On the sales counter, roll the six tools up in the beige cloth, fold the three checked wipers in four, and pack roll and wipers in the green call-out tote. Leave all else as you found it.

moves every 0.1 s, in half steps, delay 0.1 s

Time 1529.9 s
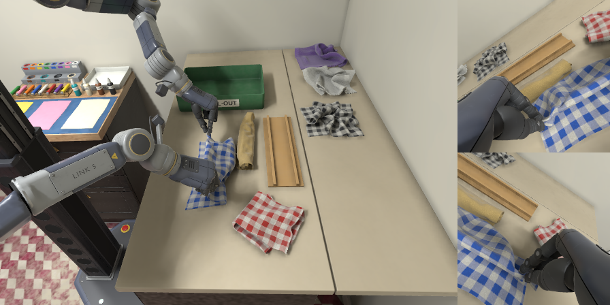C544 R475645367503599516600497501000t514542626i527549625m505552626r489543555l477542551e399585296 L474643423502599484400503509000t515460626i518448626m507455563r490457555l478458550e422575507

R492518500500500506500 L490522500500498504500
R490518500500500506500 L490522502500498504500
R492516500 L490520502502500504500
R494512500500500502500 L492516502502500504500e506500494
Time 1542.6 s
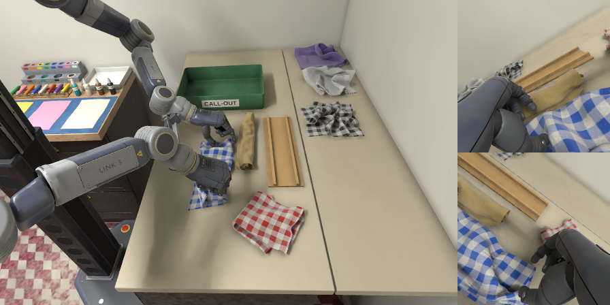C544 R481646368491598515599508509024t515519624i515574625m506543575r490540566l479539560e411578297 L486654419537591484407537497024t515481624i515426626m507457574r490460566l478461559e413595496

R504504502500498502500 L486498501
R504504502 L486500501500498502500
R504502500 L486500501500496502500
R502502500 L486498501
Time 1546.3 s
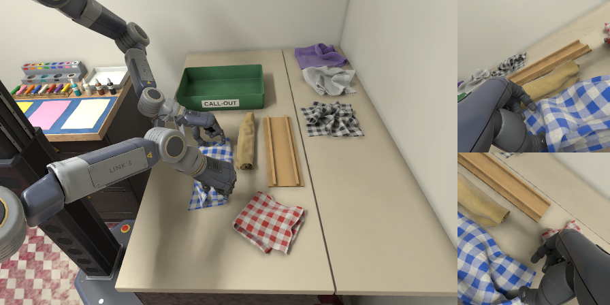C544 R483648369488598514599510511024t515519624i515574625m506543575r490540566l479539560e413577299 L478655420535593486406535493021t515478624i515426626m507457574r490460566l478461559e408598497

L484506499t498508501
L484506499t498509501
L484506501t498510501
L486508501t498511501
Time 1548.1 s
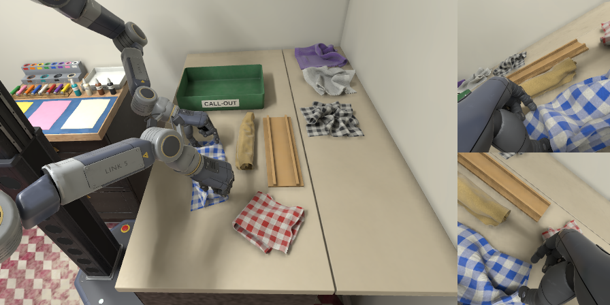C544 R482647368489598515599509511024t515519624i515574625m506543575r490540566l479539560e412577298 L473654420535593486406534493031t514488624i515426626m507457574r490460566l478461559e406598498

R488496500500500498500 L498492500t500504501
R488496500 L498490502500500500500t500499501
R490496500500500498500 L498488502t501494500
R490496500 L496486502500502502500t501490500
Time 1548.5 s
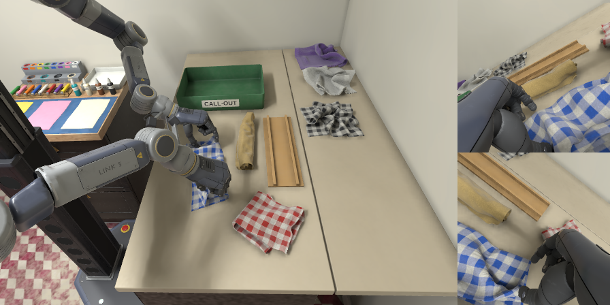C544 R480647368491599515599508511024t515519624i515574625m506543575r490540566l479539560e409578297 L473653420534593486406534493035t514491625i515426626m507457574r490460566l478461559e406597499

R490496500500502498500 L494486502500504504500t501490499
R490496500 L494488504502506506500
R490496500500500498500 L494490504502506506500
R490496498 L492490506500506506500
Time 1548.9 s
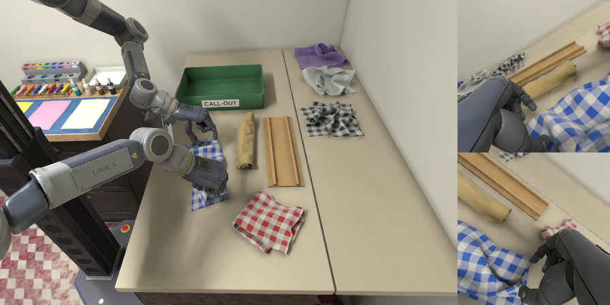C544 R478646368492599515599506510024t515519624i515574625m506543575r490540566l479539560e408579296 L472650420531594485405530496025t515482624i515426626m507457574r490460566l478461559e407595501

R488498500500500498500 L492488506500508508500t500499500
R488500500500500498500 L492488506502508510500
R490500500500500498500 L492490506502508508500
R490498500500500498500 L492490504500508508500
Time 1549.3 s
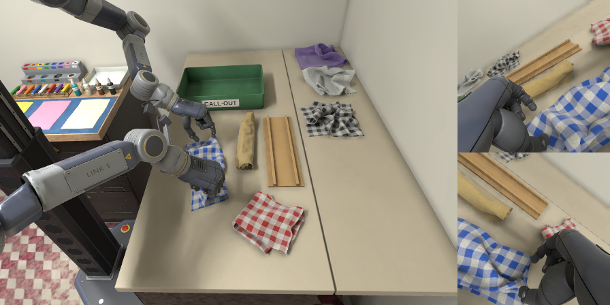C544 R476646367494599515599505510024t515519624i515574625m506543575r490540566l479539560e405580295 L470648422523596484403524503024t515481624i515426626m507457574r490460566l478461559e409590505

R488500500500500498500 L490490504500508508500
R488500498500500498500 L490490506500508510500
R490500498 L490492506502506510500
R490500500500500498500 L490494504502506510500
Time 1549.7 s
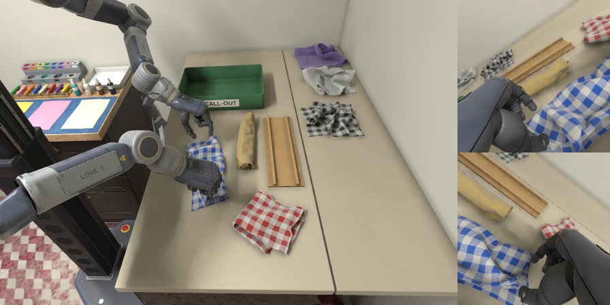C544 R474646367495599515599503510024t515519624i515574625m506543575r490540566l479539560e403581295 L468646423516597483402518508024t515481624i515426626m507457574r490460566l478461559e411586507

R488500500 L488498504502508510500
R488500500500500498500 L488498504502508510500e520474507
R490500500500502498500 L486500501502506510500e522474505
R490500500 L488500502502506510500e518476503
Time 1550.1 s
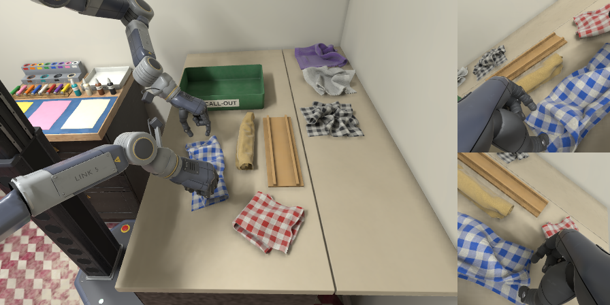C544 R472646367496599515599502510024t515519624i515574625m506543575r490540566l479539560e401582294 L466646423508598484401510513024t515481624i515426626m507457574r490460566l478461559e414581509

R490500500500500498500 L488500502502506510500
R490500500 L490500502502504510500
R490500498500500498500 L490500502502504508500
R492500498 L492500502500504506500
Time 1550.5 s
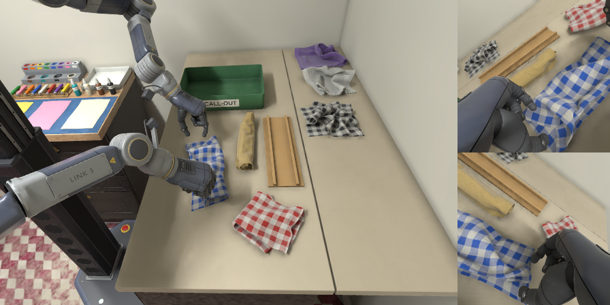C544 R471646367498599515600501509024t515519624i515574625m506543575r490540566l479539560e398583294 L463646423499599485401502517024t515481624i515426626m507457574r490460566l478461559e417577510

R494500500 L494500502
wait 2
R498498500
hold
Lt500498500i500502500
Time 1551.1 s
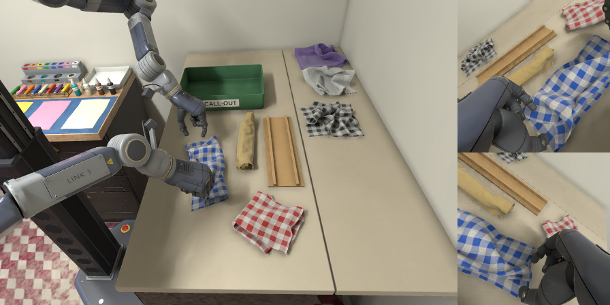C544 R470646367498599515600500509024t515519624i515574625m506543575r490540566l479539560e397583294 L463646424497599485402500518024t515481624i515426626m507457574r490460566l478461559e418575510

R498500502500496498500 L496500500t500495499i500505499
R498500504500492498500e510488494 L494502498502498502500t500498500i500501500
R500500506500488500500 L490504498502494502500
R502502508500482500500 L488506496500492502500
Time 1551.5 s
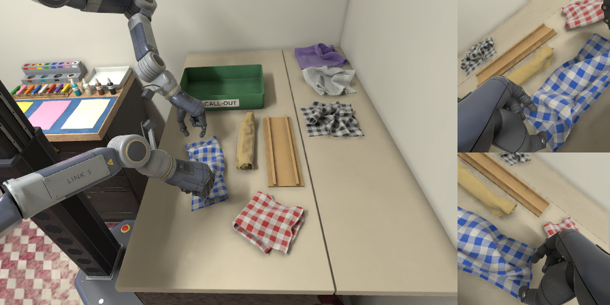C544 R470647367498599515599500515024t515519624i515574625m506543575r490540566l479539560e399581293 L462647423497599485401499516021t515478624i515428625m507457574r490460566l478461559e418576510

R502504510500478500500 L486506495500492502500
R502504512500474500500 L486506493500490502500
R502504512502474500500 L484508493500490502500
R502504510502476500500 L484508495500490502500
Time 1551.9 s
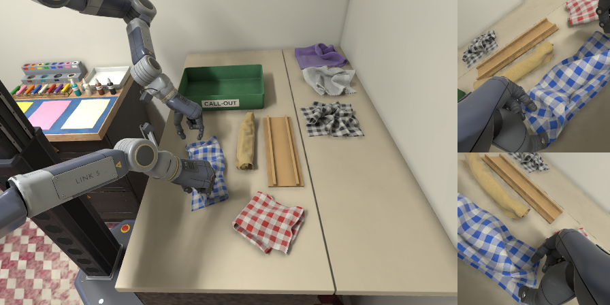C544 R471648369495599514595500531024t515519624i515574625m506543575r490540566l479539560e404576292 L459648422496599485401498510021t515479624i515428626m507457574r490460566l478461559e417580508

R502504508500482498500 L484508495500490502500
R502506504500488498500 L486508493500492502500
R500508502500494500500 L488508496502494502500
R498510502 L488510496502494502500
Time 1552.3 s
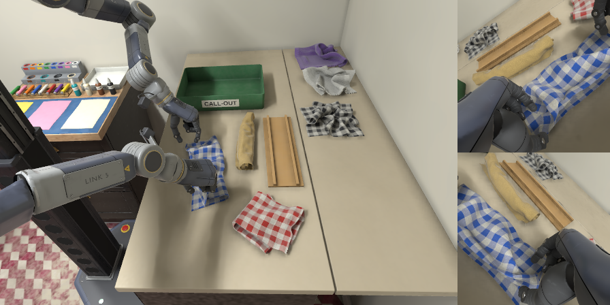C544 R472649371494599514591499542024t515519624i515574625m506543575r490540566l479539560e409570292 L457650421495599485400496503021t515479624i515428626m507457574r490460566l478461559e415584506

R496510502 L492510498500496502500
R498510500 L496510500
R498510500 L496510500500498500500
R498510502e506500504 L498512500e502500496
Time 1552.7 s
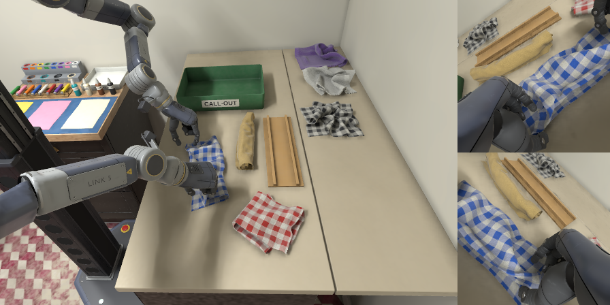C544 R471652371494599514590500543024t515519624i515574625m506543575r490540566l479539560e409571293 L455653420495599485400495500021t515479624i515428626m507457574r490460566l478461559e415587504

R498510500 L498512502
R498508500 L498512502
R498508500 L498510500
R498506500 L498510500
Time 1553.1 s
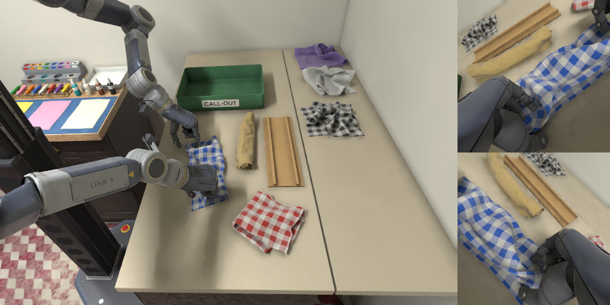C544 R472654371494599514590500543024t515519624i515574625m506543575r490540566l479539560e410571293 L455656420495599485400495500021t515479624i515428626m507457574r490460566l478461559e415587504

R498504502 L498508500
R498504502 L498504502
hold
hold
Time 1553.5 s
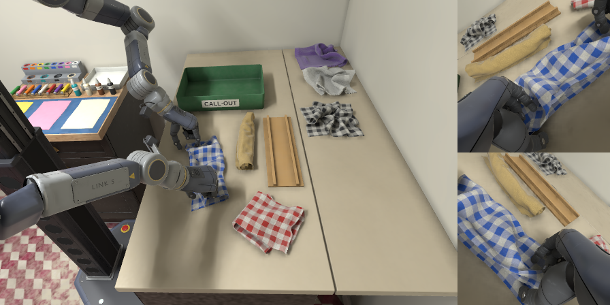C544 R472655371494599514590500543024t515519624i515574625m506543575r490540566l479539560e410572294 L456657420495599485400495500021t515479624i515428625m507457574r490460566l478461559e414587504

Li499500500
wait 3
Rt500506500i500495500 L498502500500500498500t500495500i500505500
hold
L500502502500500498500t500495500i500505500
Rt500504500i500495500 L502502502498500498500t500496500i500505500
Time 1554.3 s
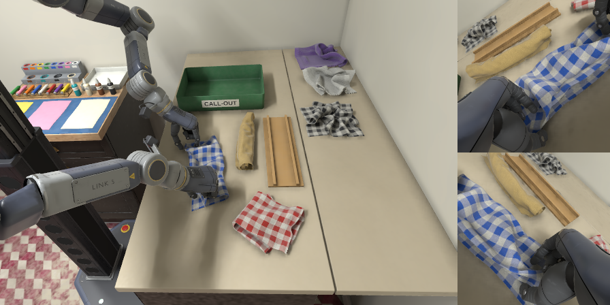C544 R472655371494599514590500543017t515525624i516570625m506543575r490540566l479539560e410572294 L456657420497599485400497500015t515474624i515432625m507457574r490460566l478461559e414588504

Rt500504500i500495500 L502502500t500496500i500505500
Rt500504500 L502502500t500496500i500505500
Rt500504500i500495500 L502502500t500496500i501505500
Rt500504500i500495500 L502500500t500496500i501505500
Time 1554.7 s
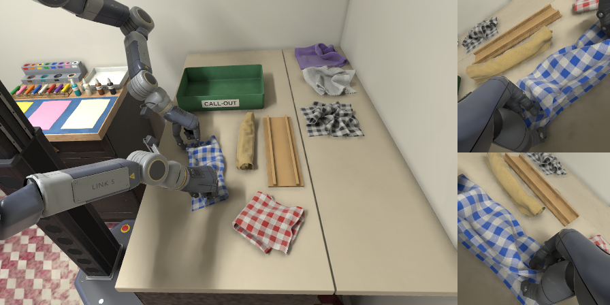C544 R472655371494599514590500543010t515529624i516565626m506543575r490540566l479539560e410572294 L457657420497599484400497500008t515470624i515437626m507457574r490460566l478461559e414588504

Rt500504500i500495500 L502500500t500496500i501505500
Rt499504500i500495500 L504502502t499496500i500505500
Rt499504500i500495500 L504500502t499496500i500505500
Rt499504500i500495500 L502500500t500495500i500505500
